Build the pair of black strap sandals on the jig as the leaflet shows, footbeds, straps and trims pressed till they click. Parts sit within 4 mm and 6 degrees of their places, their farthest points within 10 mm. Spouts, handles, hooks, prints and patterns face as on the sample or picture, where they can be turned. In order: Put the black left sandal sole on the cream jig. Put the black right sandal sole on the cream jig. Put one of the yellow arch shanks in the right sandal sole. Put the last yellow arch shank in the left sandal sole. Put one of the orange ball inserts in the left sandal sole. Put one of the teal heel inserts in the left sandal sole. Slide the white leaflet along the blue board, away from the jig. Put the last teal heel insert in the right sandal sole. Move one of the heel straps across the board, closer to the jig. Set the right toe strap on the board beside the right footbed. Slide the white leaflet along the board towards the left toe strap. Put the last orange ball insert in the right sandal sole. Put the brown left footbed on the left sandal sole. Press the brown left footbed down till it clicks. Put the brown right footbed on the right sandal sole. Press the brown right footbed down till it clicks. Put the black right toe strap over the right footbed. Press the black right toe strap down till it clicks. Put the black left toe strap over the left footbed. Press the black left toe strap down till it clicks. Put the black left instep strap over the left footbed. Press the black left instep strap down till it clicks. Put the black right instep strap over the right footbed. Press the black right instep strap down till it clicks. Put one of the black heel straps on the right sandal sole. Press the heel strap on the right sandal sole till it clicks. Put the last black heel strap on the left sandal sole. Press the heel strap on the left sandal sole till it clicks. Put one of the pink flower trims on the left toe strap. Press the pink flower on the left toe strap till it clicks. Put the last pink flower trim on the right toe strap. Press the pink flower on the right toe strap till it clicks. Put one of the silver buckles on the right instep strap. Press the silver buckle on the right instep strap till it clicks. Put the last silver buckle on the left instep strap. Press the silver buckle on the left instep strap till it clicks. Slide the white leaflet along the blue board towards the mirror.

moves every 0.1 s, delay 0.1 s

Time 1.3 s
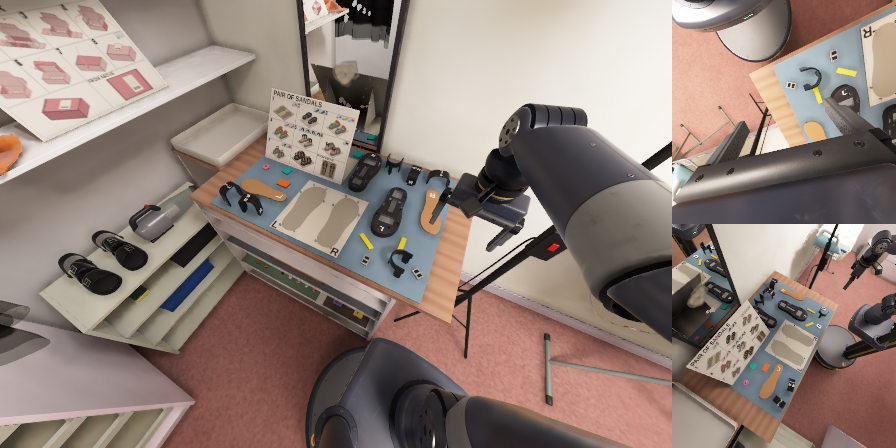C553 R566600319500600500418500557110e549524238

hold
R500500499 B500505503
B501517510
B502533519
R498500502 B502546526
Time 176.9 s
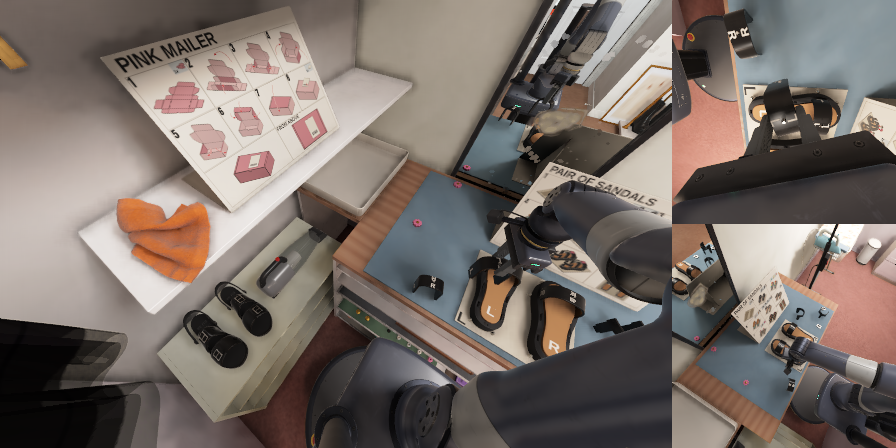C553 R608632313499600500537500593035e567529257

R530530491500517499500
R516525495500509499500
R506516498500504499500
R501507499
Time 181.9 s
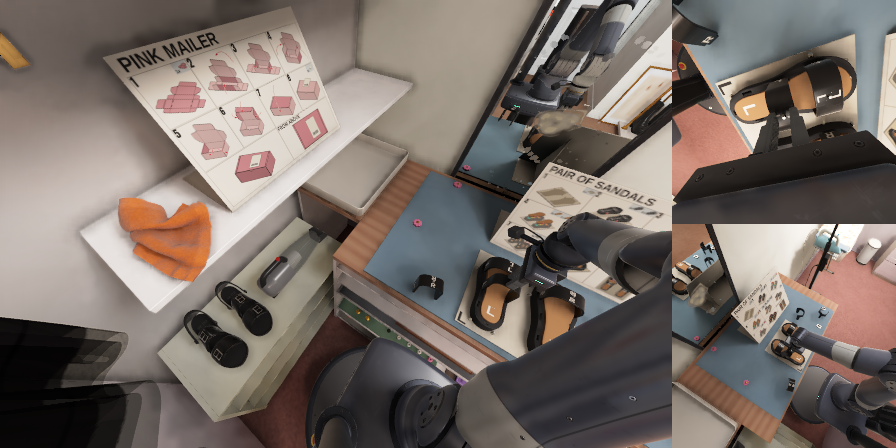C553 R619646311500600501558500581018e576533264

R500499499
R500494499
R500493499
hold
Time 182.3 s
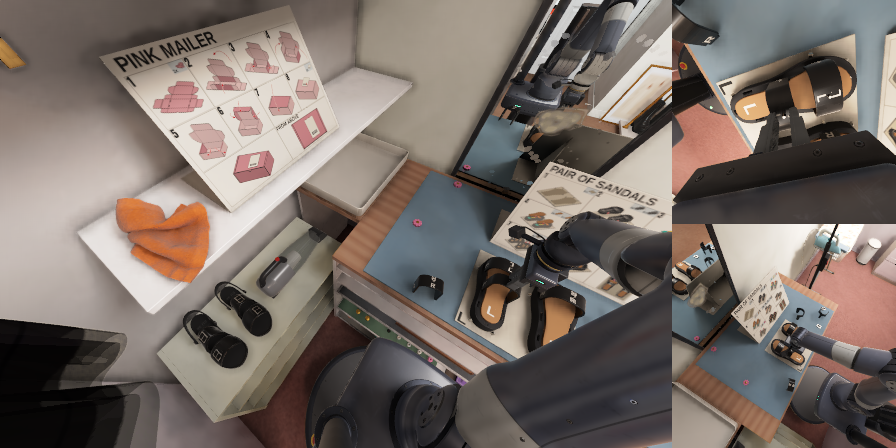C553 R618645310500600500558500581018e574532262

hold
hold
R490494500500498500529
R477489501500496500500
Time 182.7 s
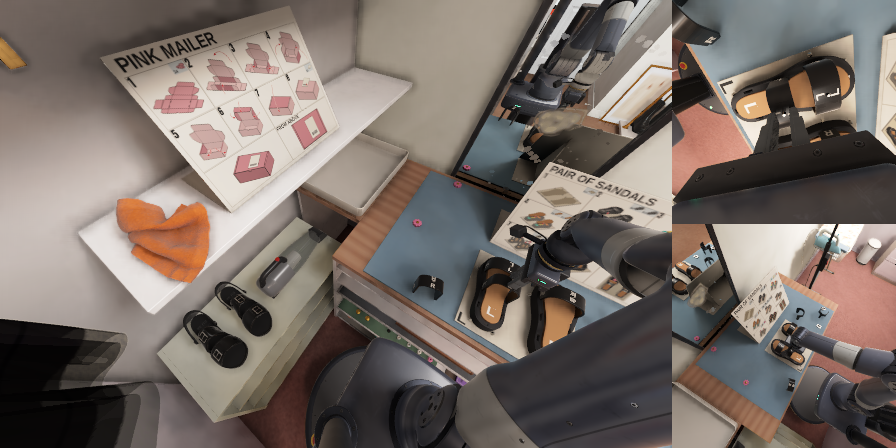C553 R617644310500600500557500582022e573531261

R459489503500494500500
R445494503500492500500
R439499504500490500500
R438503504500489501500
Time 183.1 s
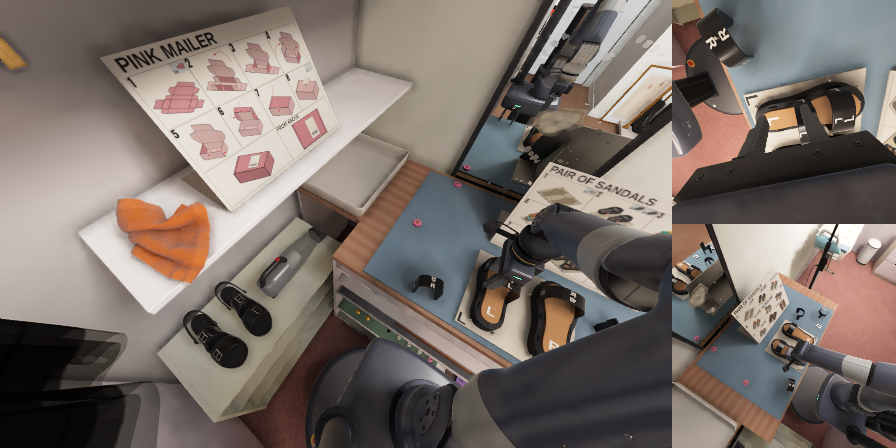C553 R596641311501600500548499588047e562528256

R438507504500490501500
R442511503500491501500
R457514502500493501500
R473514501500495501500
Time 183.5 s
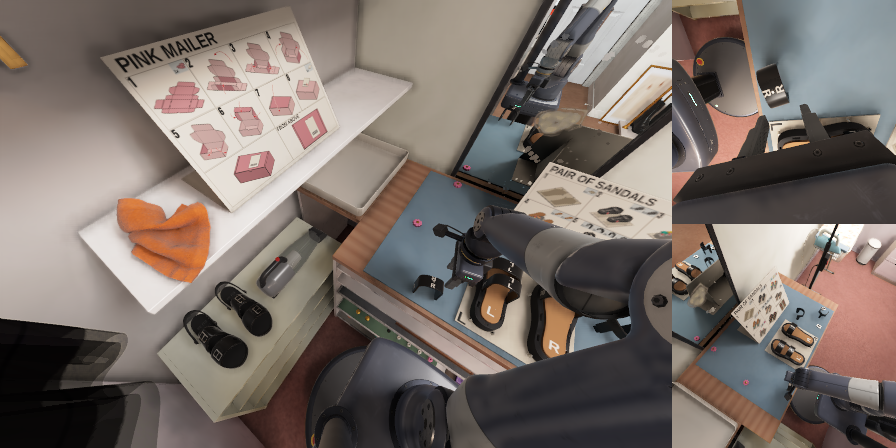C553 R572645313500600500535500594047e555527256

R488509500
R497503500
hold
hold
hold
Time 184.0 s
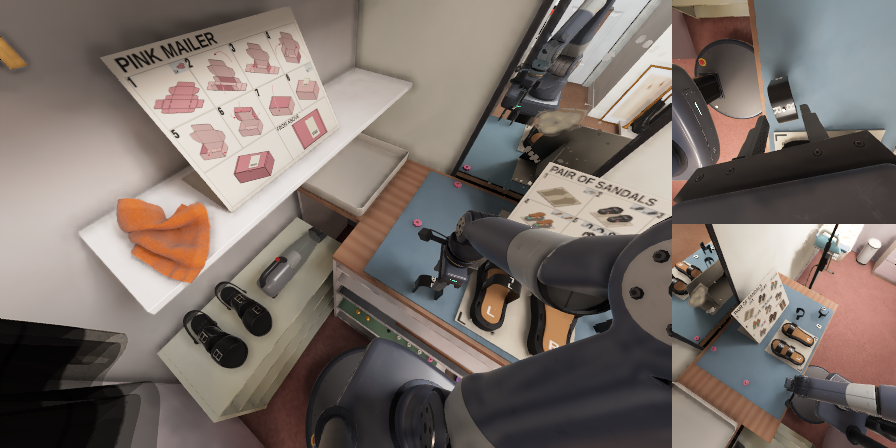C553 R569647313500600500534500594047e555527257

hold
R500500500
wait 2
R501500500
hold
R500502499
R500511499
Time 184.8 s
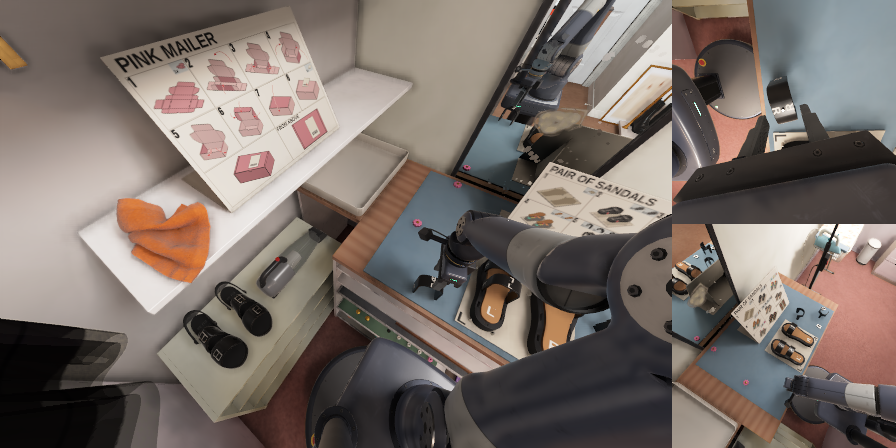C553 R569648313500600500534500594047e555527258

R501521499501500500500
R501522499
R500516498
R500507499
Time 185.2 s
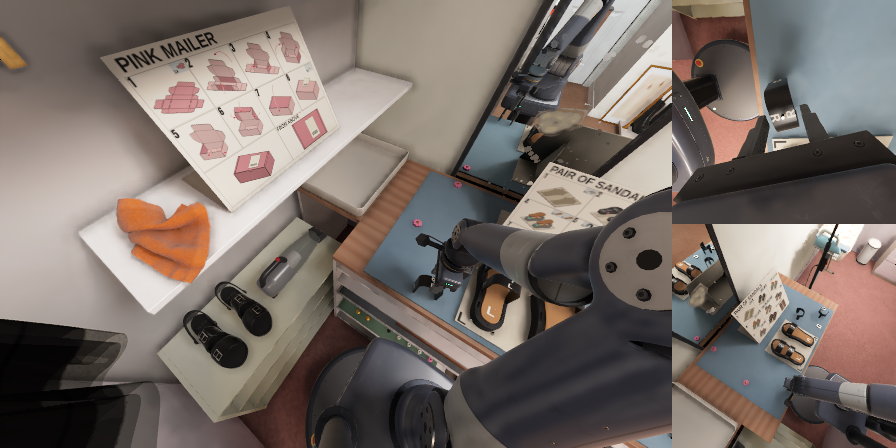C553 R569655313500600501534500594047e557529264

hold
hold
R500500499500500500460
R500500499500500500460
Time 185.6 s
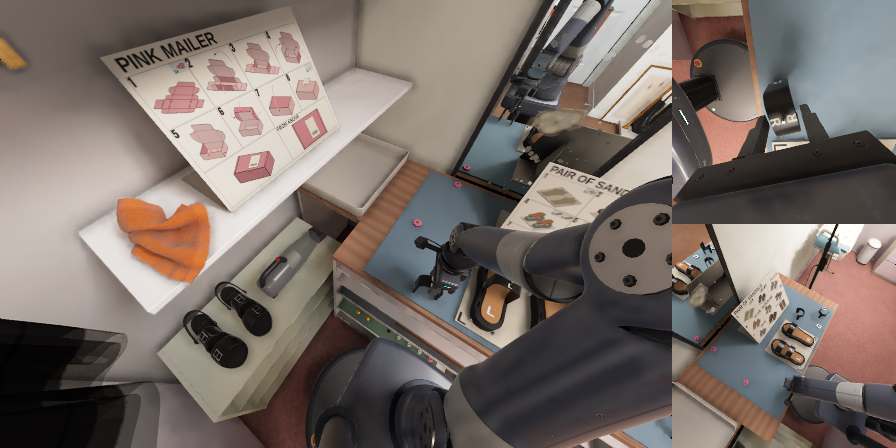C553 R569656313500600501534500594044e557529265

R500500499500500500460
R500500500500500500464
R501498499
R503490495
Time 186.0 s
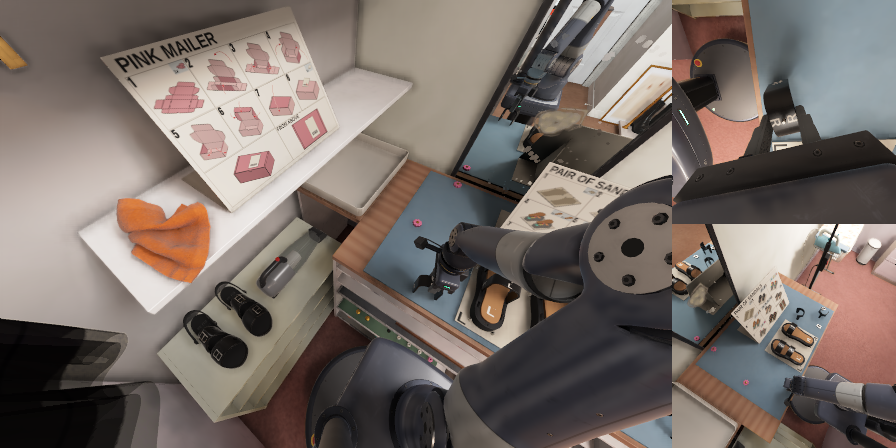C553 R569656313500600500534500594035e557529265

R507480488500501500500
R516475475500503500500
R526475463500504500500
R534479458500505500500
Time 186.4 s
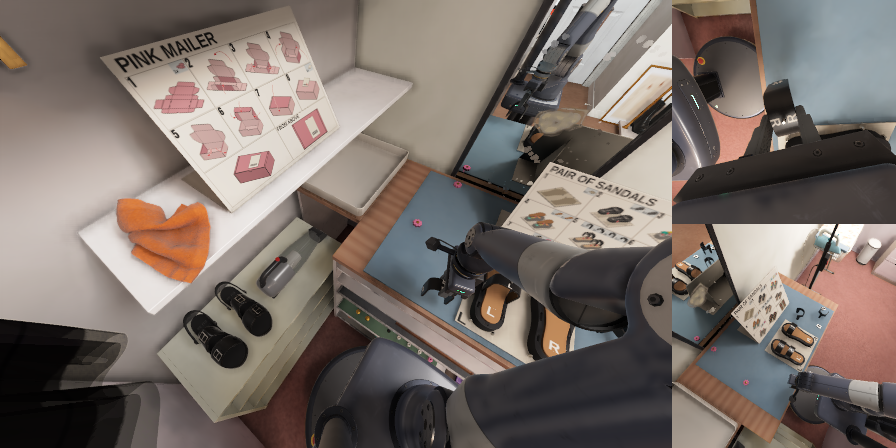C553 R576647303499600501537499593035e555526250

R541483459499506499500
R547487464499506499500
R551490470499506500500
R556492477499506500500
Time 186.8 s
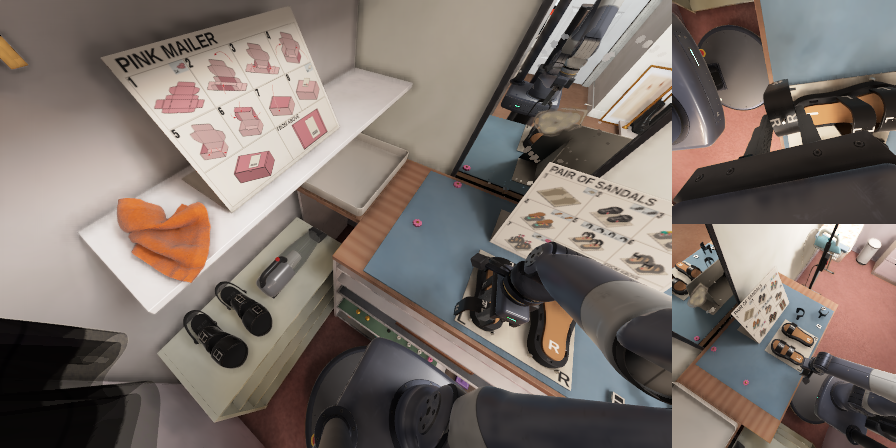C553 R595641288499600501545499589035e555524242

R559495484499505499500
R561497490499505499500
R561499495499505499500
R562501500500505499500
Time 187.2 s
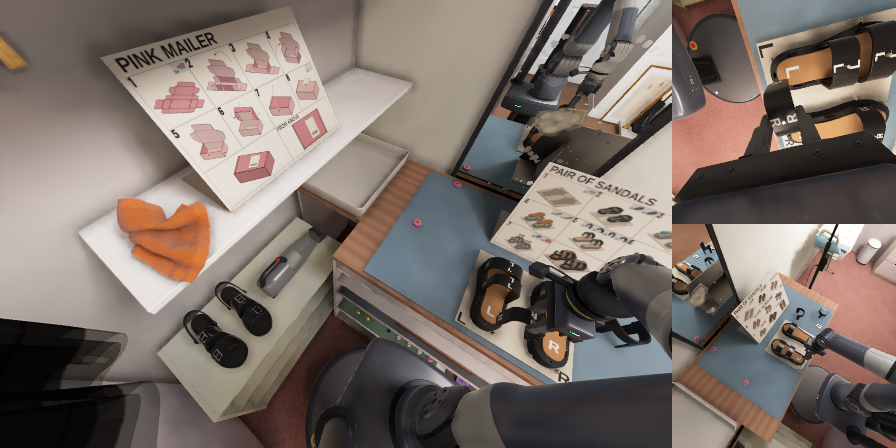C553 R620639284499600501552500586035e567527247

R560503504500505499500
R559506507500504500500
R553510509500504500500
R538512508500503499500
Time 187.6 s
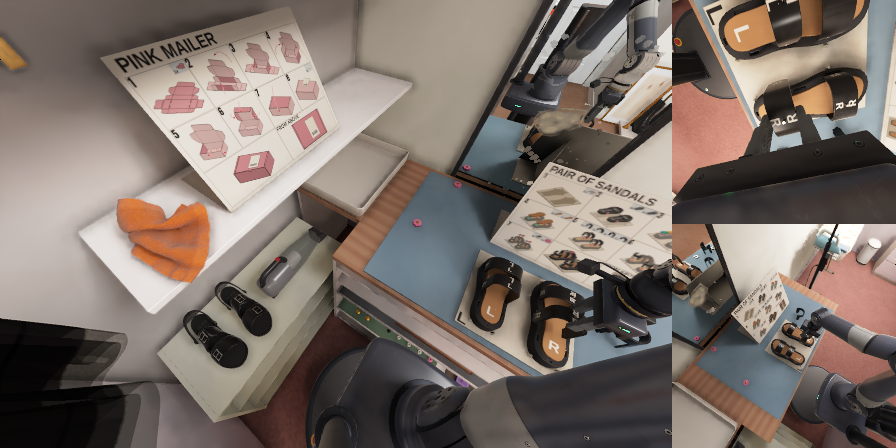C553 R644641286499600501557500582035e585534254

R523513506
R510508503
hold
R500499499
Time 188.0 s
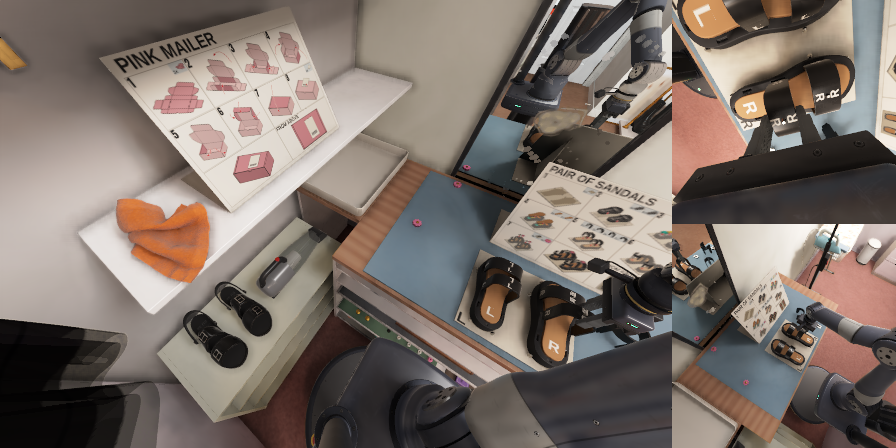C553 R651645288500600501558500581035e590537256

hold
hold
hold
R499500500
hold
R499499500
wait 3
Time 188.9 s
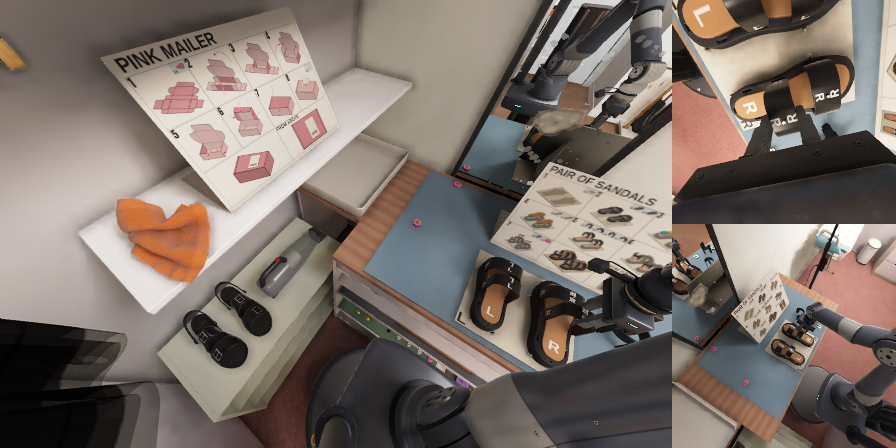C553 R651645288500600501558500581035e590537256

R499502499500501500500
R499505499
R499506499
R499506499
R499507499
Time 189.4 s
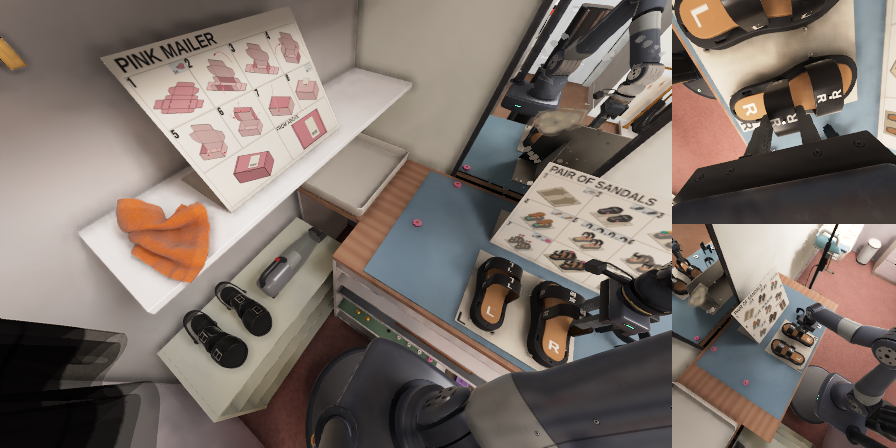C553 R650647288500600500559500581035e591538257

R500507499
R500505500
hold
hold
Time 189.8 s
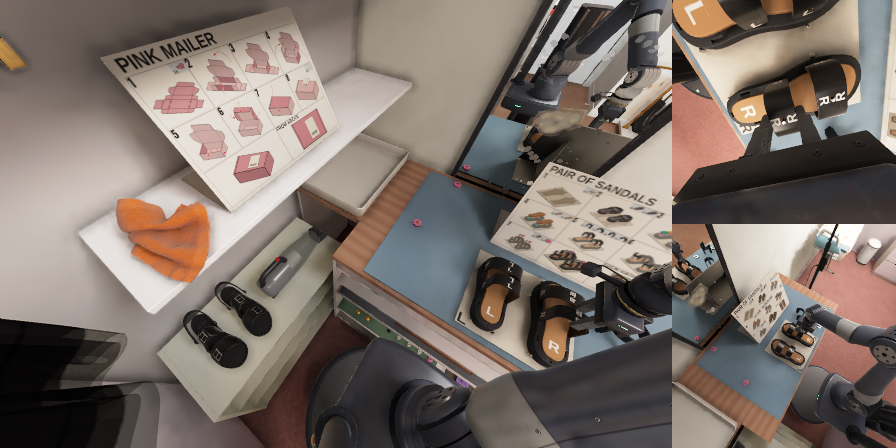C553 R651649288500600500559500581035e592538257

R499501499500500500510
R499501499500500500509
hold
R500500500
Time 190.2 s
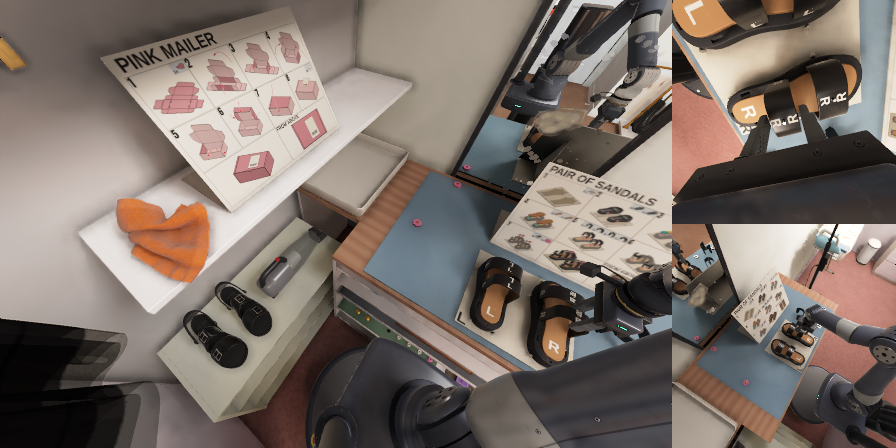C553 R650650288500600500559500581044e592538257

R500497500
R500492500
R499488499
R499487499
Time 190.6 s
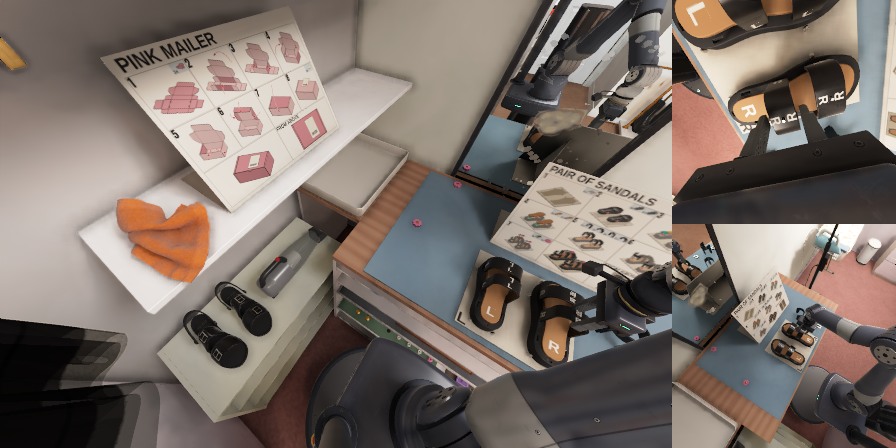C553 R650647288500600500559500581044e591537257

R500490499
hold
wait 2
R499500500500500500474
hold
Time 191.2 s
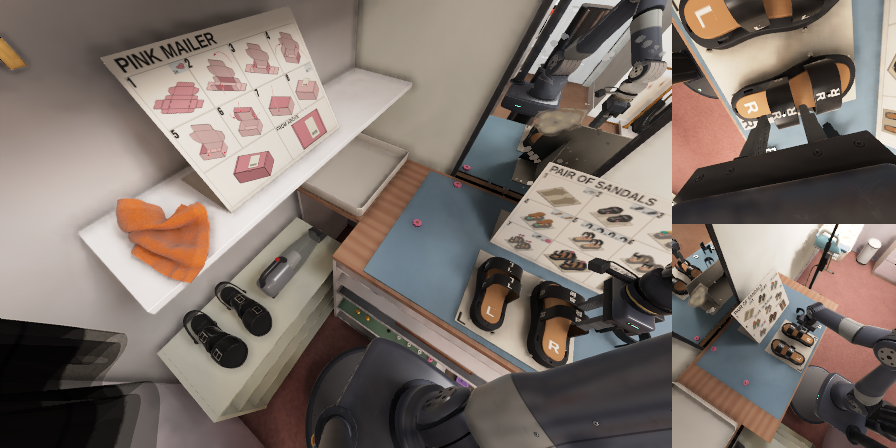C553 R650644288500600500559500581044e590537256

hold
hold
hold
hold
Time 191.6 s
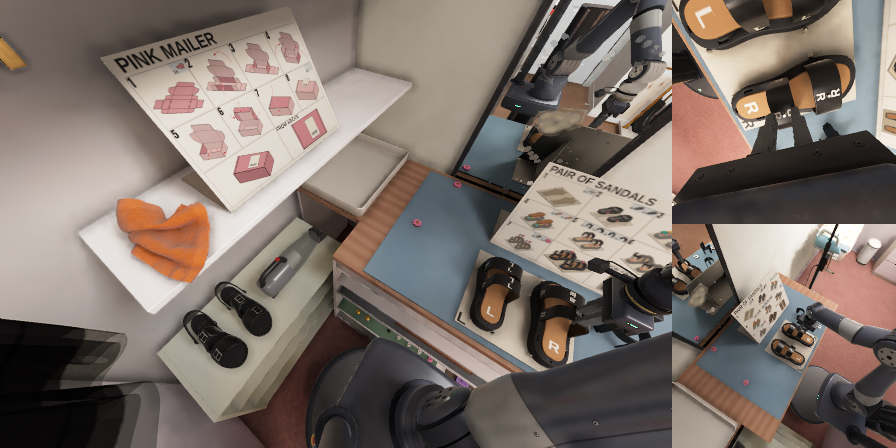C553 R650645288500600500559500581018e590537256

R500502500
R500508500499500500500
R500512500
R500514500
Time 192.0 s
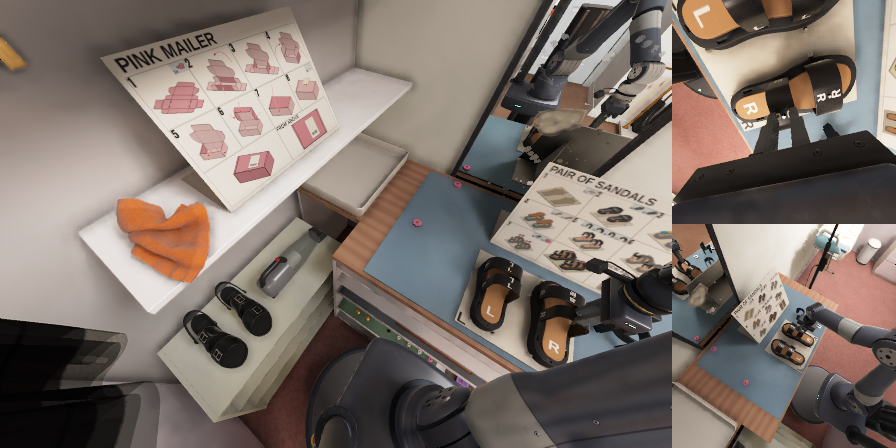C553 R651646288500600500559500581018e591537257

R500518500
R500520500
R500521500
hold
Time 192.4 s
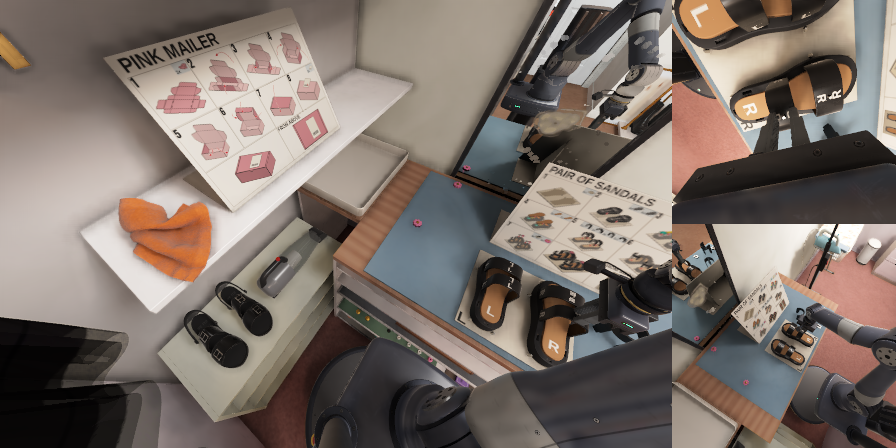C553 R651646289500600500559500581018e592538258

hold
R500520499
R500516499
R500509500
R500503500
R500497500
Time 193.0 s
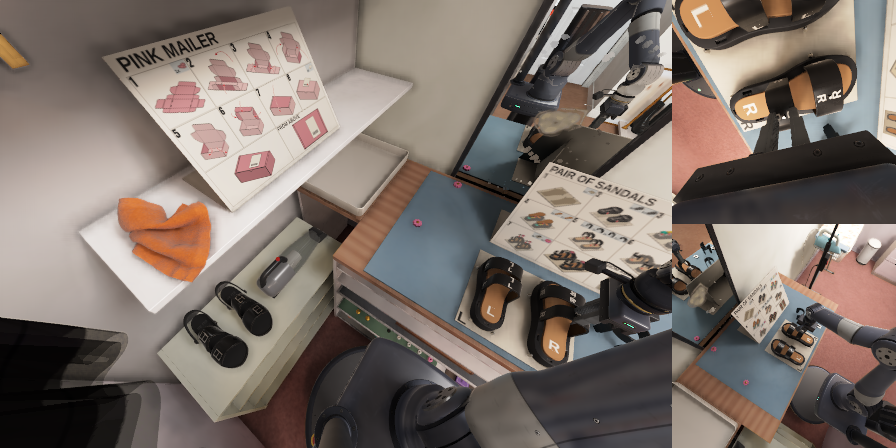C553 R651646288500600500559500581018e591537257

R500494499
R499494499
hold
hold
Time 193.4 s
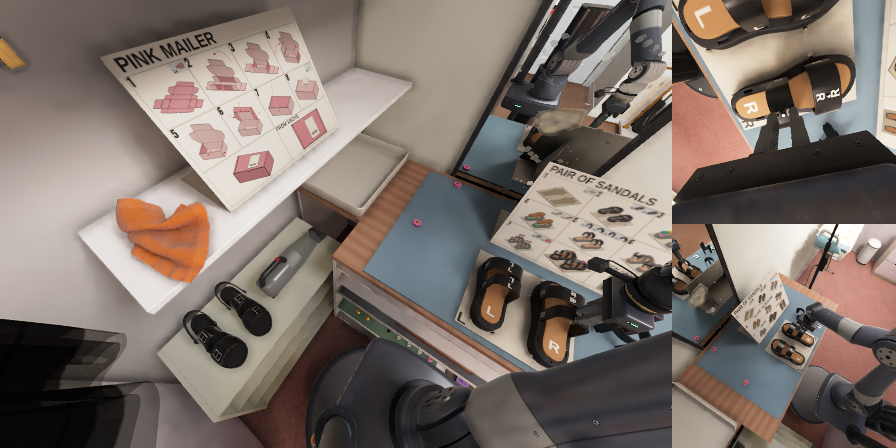C553 R650644288500600500559501581018e590537256

R500500500
R503497496500501500540
R509491490500501500540
R518489478500501500540
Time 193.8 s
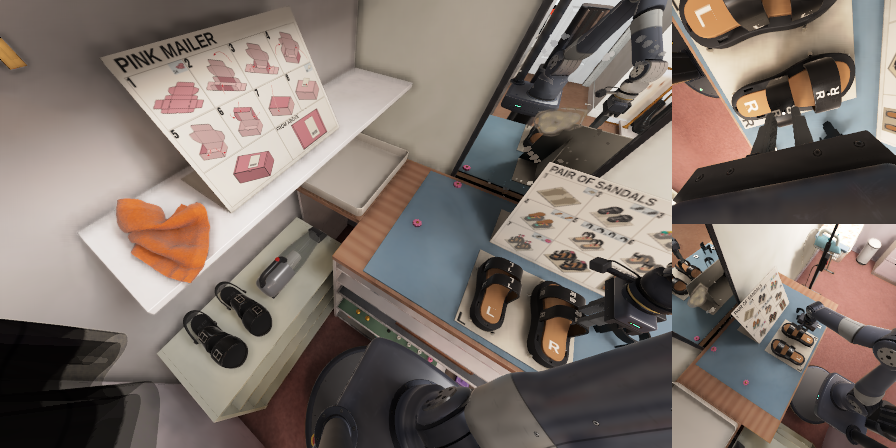C553 R652643286500600499559501580032e590537255

R528492466500502500540
R536497458501503500538
R538501456
R539504454500502499500
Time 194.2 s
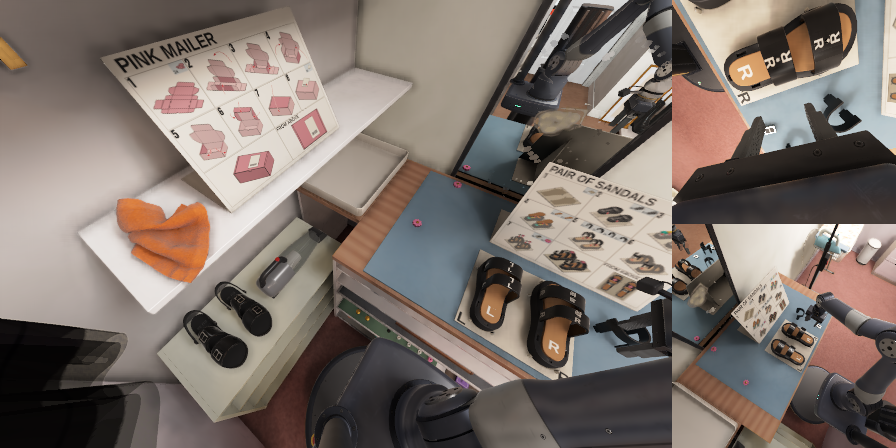C553 R667641270500600501562500579068e597539249

R538506455499503499500
R538508454500503499500
R538510455500502500500
R536513456500502500500
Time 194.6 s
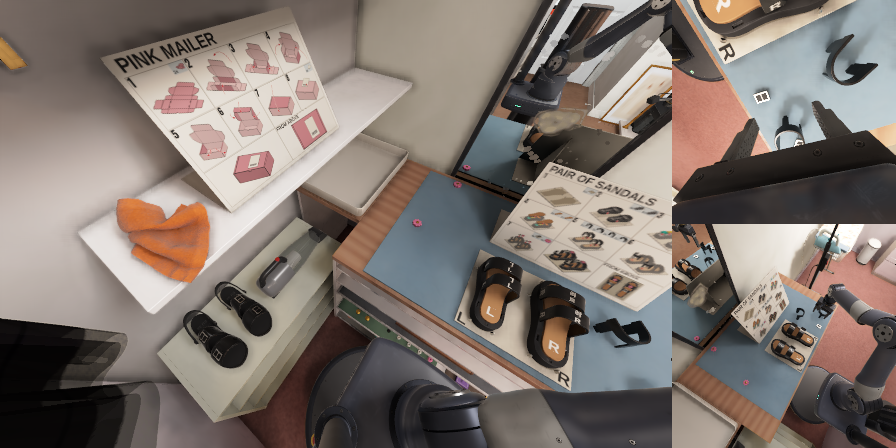C553 R683644251500600501565500576079e609547242

R534516459500503499500
R528517467
R518517479
R509513489
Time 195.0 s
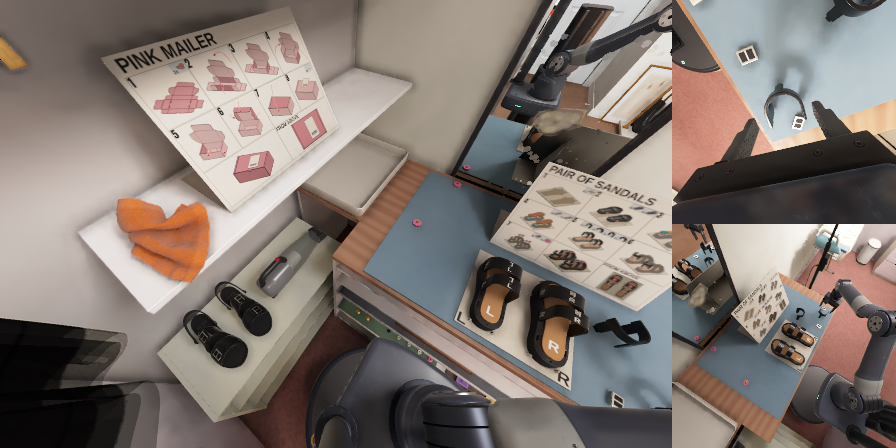C553 R696652237500600501567499574079e619558235

hold
hold
hold
R499500500500501500500
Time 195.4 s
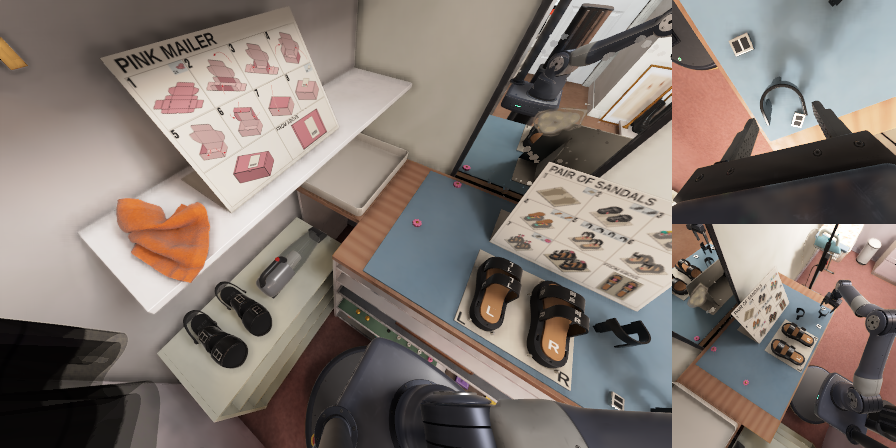C553 R696653236501600501567499574079e620559235

R499502500
R499511501499500500500
R498520501
R498521501
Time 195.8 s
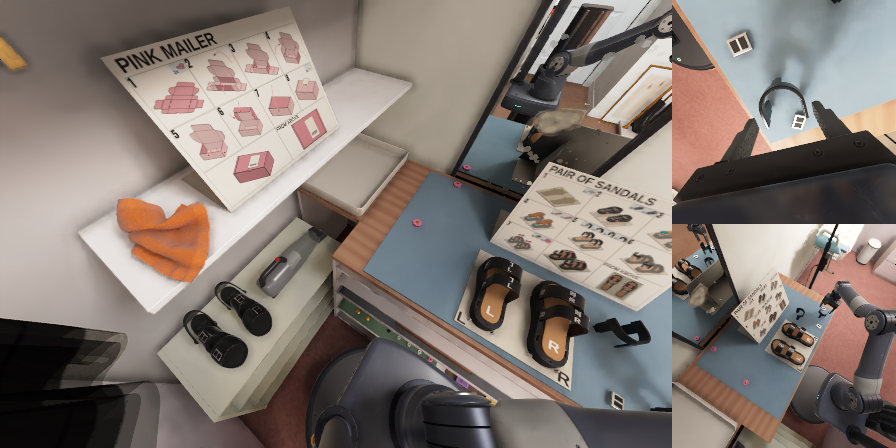C553 R696658236500600500567500574079e621560235

R499515500
R499508500
hold
hold
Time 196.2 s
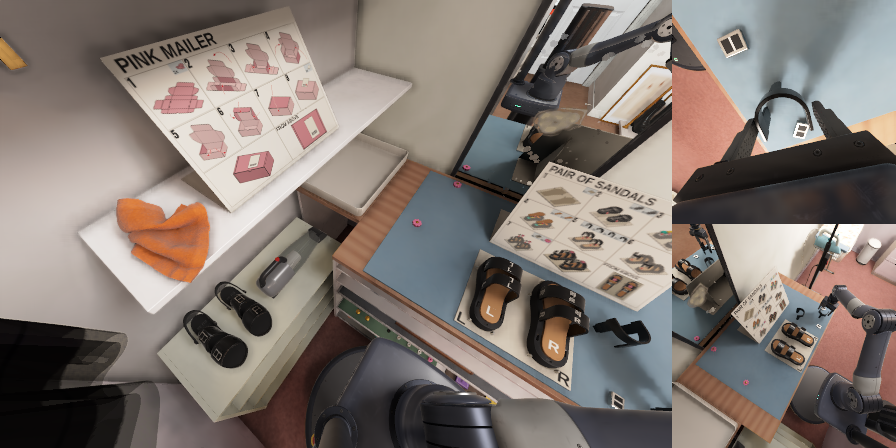C553 R696662236500600500567500574079e622562235

hold
R499499500500500500460
R499499500500500500460
R500499500500500500460
R500499500500500500460
R499500500500500500490
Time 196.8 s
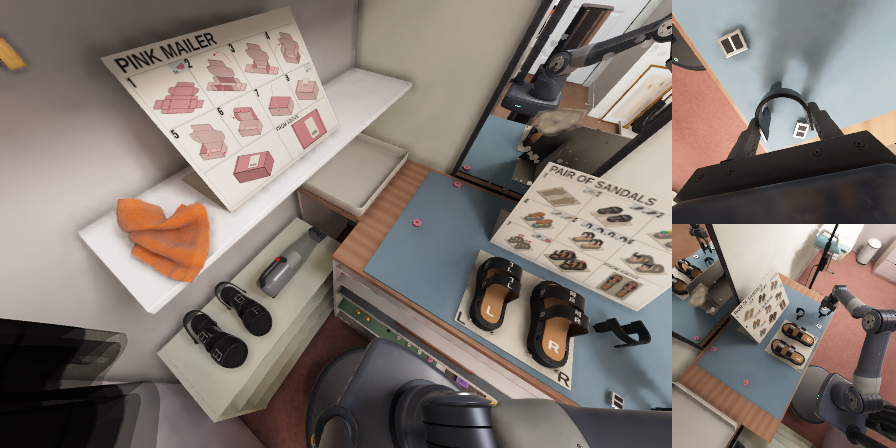C553 R696662236500600500567500574067e623562235

R499499500500500500490
R496494502500498500490
R491484505500493500500
R482477512500485500500
